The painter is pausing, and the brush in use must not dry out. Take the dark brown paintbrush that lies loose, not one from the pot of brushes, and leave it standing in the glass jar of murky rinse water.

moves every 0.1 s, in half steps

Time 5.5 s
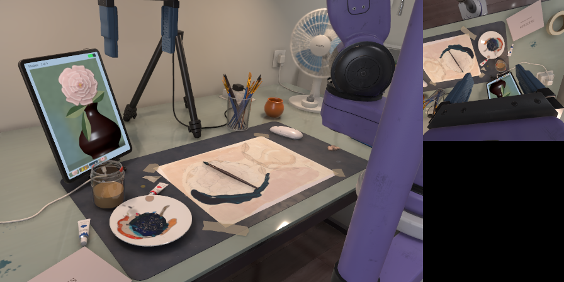C525 R473531397500600500422500437094e536456379

R500500500500500500492
R514510513
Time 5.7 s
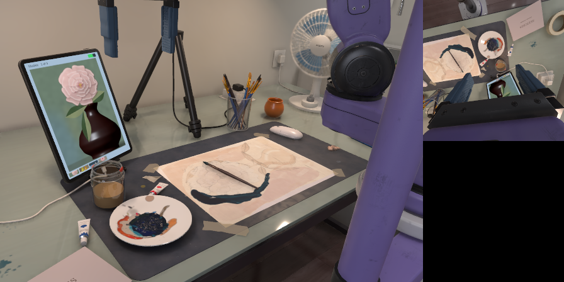C525 R473531397500600500422500437094e536456380

R535526530498498500483
R553542547498496500500
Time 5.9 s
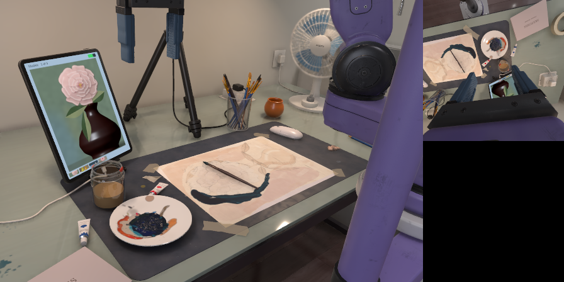C525 R478535401500600499423499437077e538455381

R565552558498496498492
R571558563497494495500
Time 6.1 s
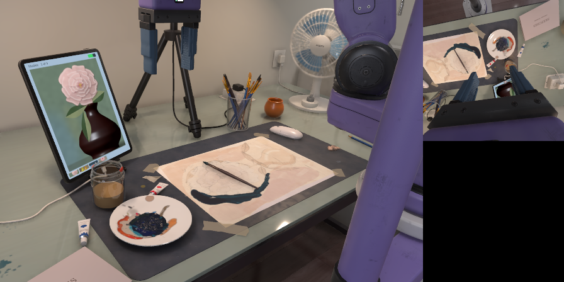C525 R486541408501600499424500435069e541455383

R571560563496494497492
R571562563498494498500
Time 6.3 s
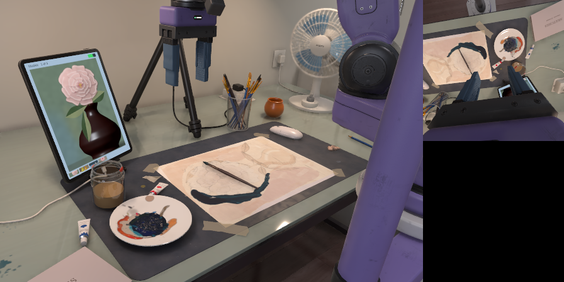C525 R494548415502600497425499433061e542456387

R571564563498494498491
R569568560497492495500
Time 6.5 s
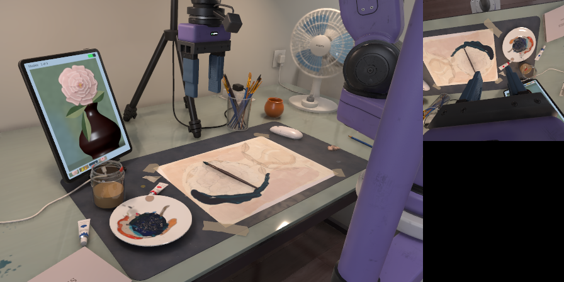C525 R502556422503600496427500431052e543457392

R565570558497492495492
R564572555498494498500
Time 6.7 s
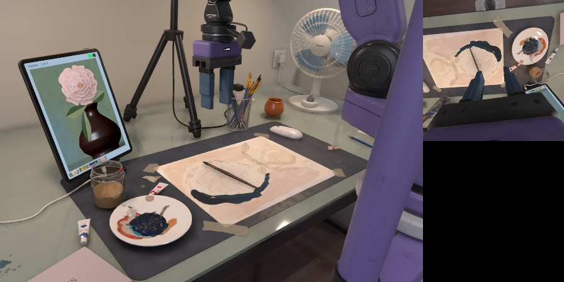C525 R509564428505600495429500429044e542459398

R562576555498494498492
R559582550499494496500
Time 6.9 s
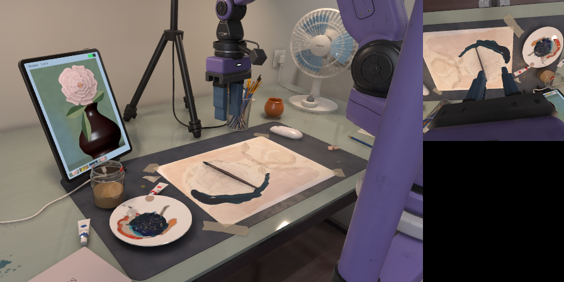C525 R516573434506600494431500428036e542462405

R553586547498494498500
R546590540498494498500
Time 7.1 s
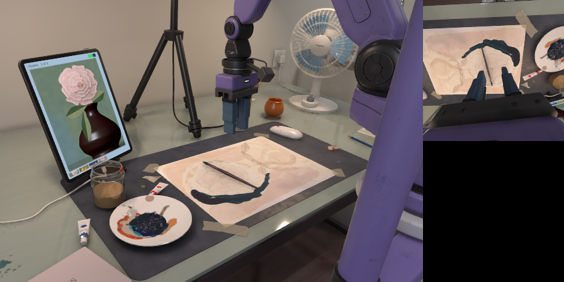C525 R522583439507600493433500426036e541467413

R539596535499494496500
R528594525498494498500
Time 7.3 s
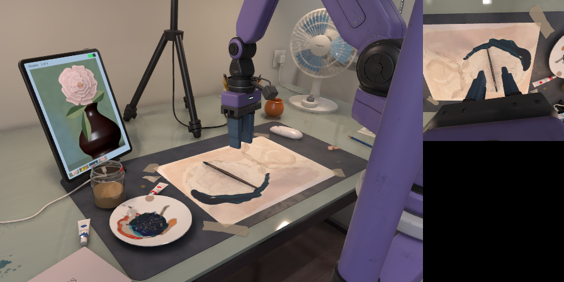C525 R525594443509599492434500424036e538474422

R518584513
R507556505500498498500
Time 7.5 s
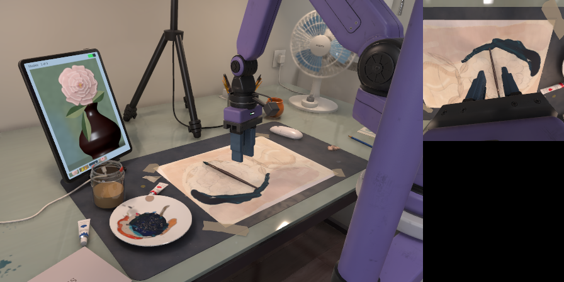C525 R527602444509599492435500424036e536482428

R502522502
R498502502500500500500
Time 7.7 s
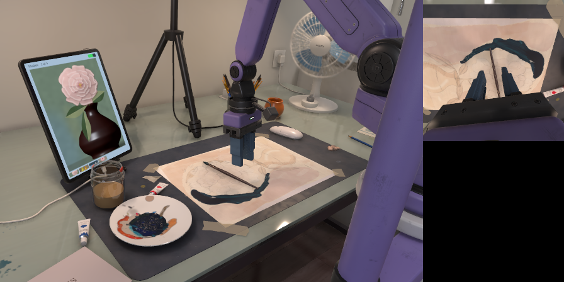C525 R527604444510599492436500423036e535484429

hold
hold
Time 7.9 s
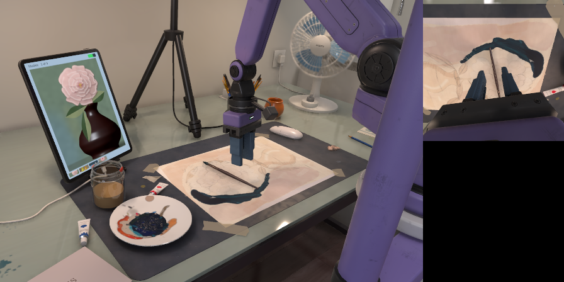C525 R527603444509599492435500424036e535484429

R500512498
R502530498
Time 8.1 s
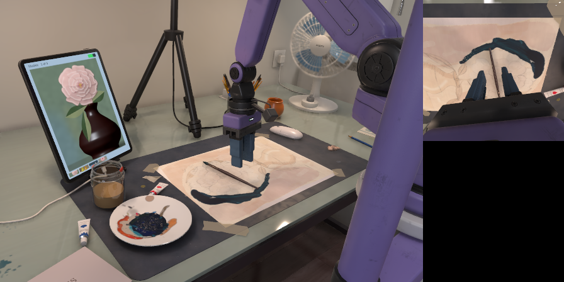C525 R527605444509599492435500424036e535485430

R502542498
R500548500
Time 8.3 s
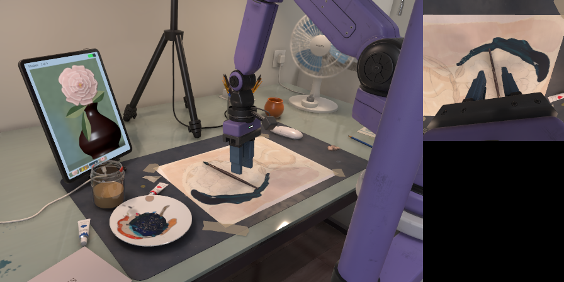C525 R527611444509599492435500424036e534488432

R500542500500502500500
R500530500
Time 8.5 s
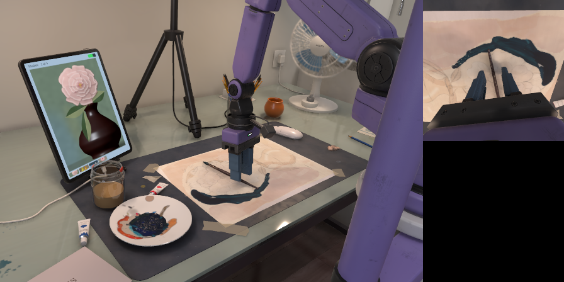C525 R527615444509599492435500424036e532493434

R500518500
R500510500
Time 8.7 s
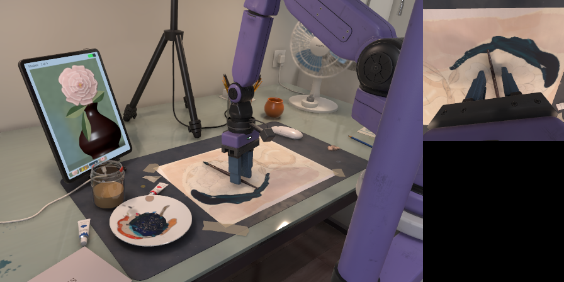C525 R527617444509599492435500424036e532495434

R500504500
hold
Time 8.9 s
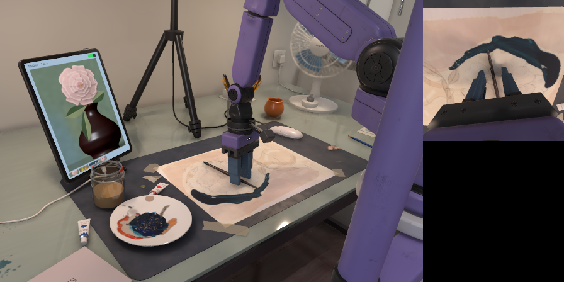C525 R527617444509599492435500424036e532495435

R500500500500500500464
hold
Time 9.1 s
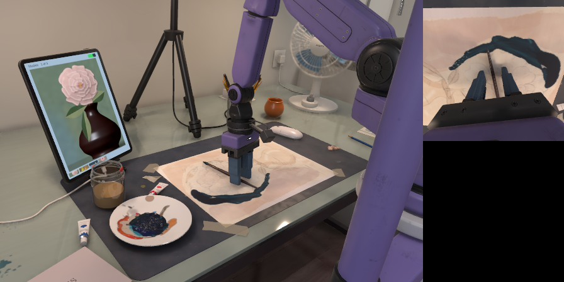C525 R527617444509599492435500424036e532495435

hold
hold
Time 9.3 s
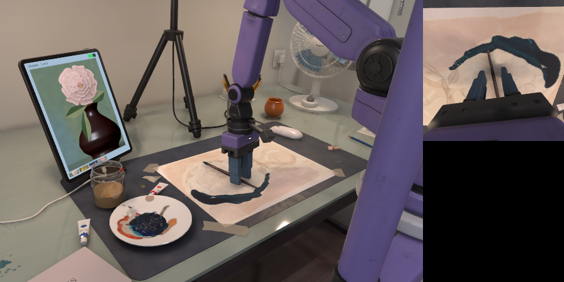C525 R527617444509599492435500424034e532495435

hold
hold
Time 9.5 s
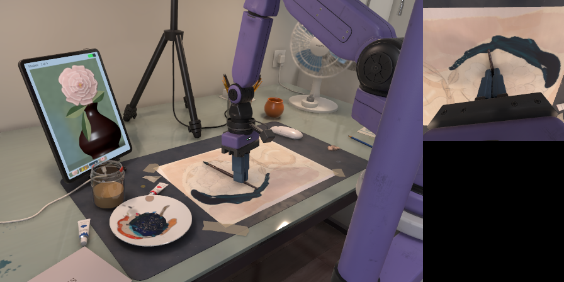C525 R527617444509599492435500424006e532495435

hold
hold
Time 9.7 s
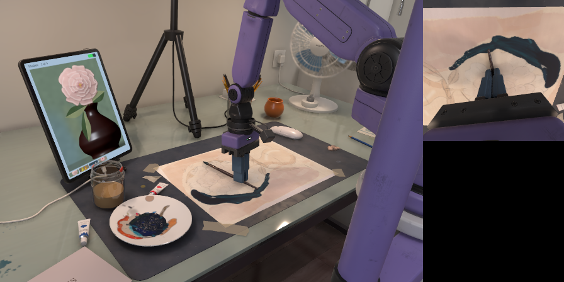C525 R527617444509599492435500424006e532495434

R496468497
R491434494498504498500
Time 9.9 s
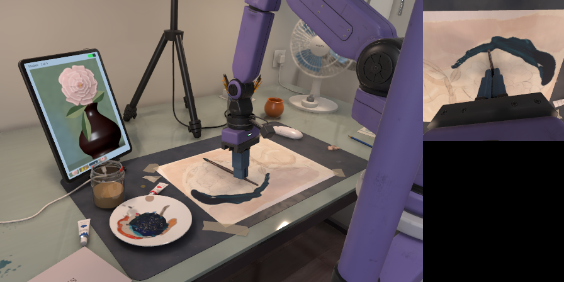C525 R527612444509599492434500424006e532493433

R476414486491520490500
R463404478483536483500
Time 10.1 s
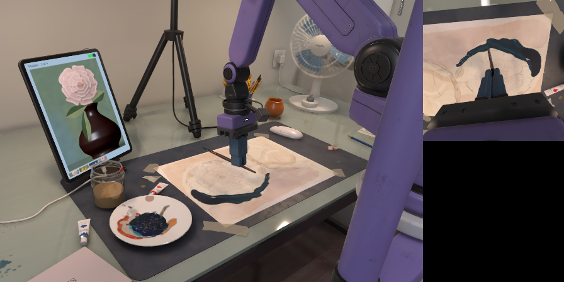C525 R523602442513598487427500431006e532486429

R448404469473546479500
R438412461469550479500
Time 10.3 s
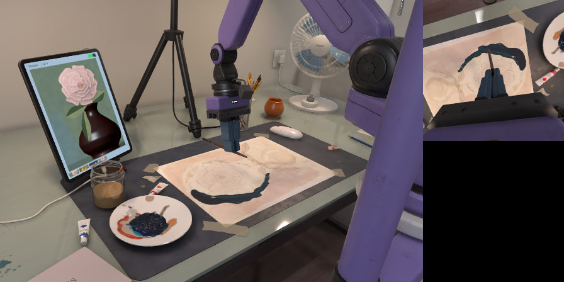C525 R518592438517595474416500446006e531481425

R428420456467550480500
R420426454464550484500
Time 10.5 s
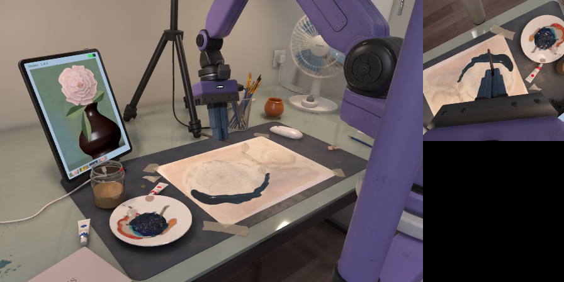C525 R509583433517590459407500462006e528480423

R415432453463552490500
R409436452463552492500
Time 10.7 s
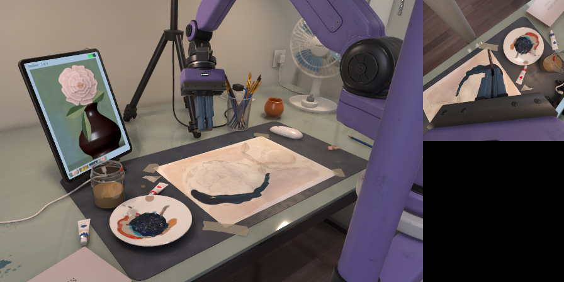C525 R500576428510583444402500481006e526481423

R403442451460550495500
R399448451460550499500
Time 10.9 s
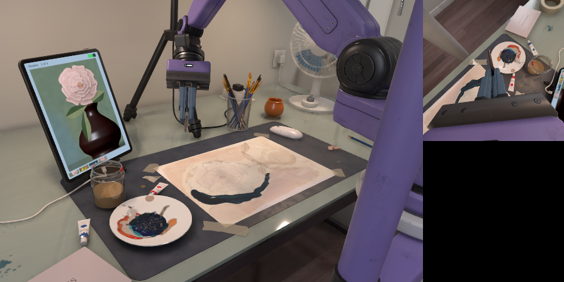C525 R489569423500573432400500500006e523483423

R396452452461552504500
R394456454463552506500
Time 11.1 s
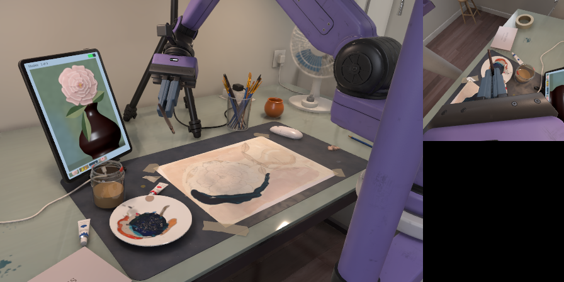C525 R478564417485562423402500519006e520485423

R390462455464552510500
R390470457465552512500
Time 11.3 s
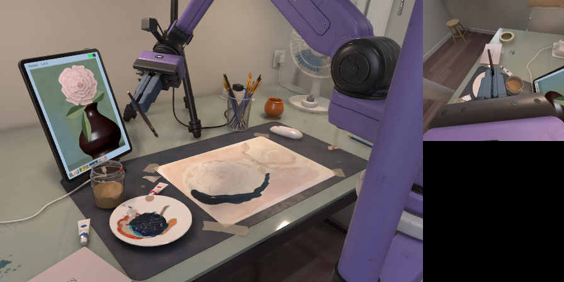C525 R465560412467551420407500538006e518485422

R388480457467550517500e478512488
R389488459468548519500
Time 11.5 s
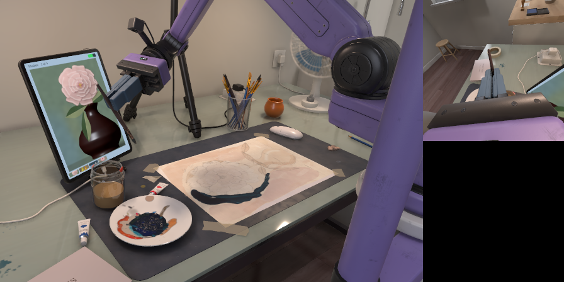C525 R453558408450538422416500554006e515487420

R406502466479536515500
R430516472490520509500
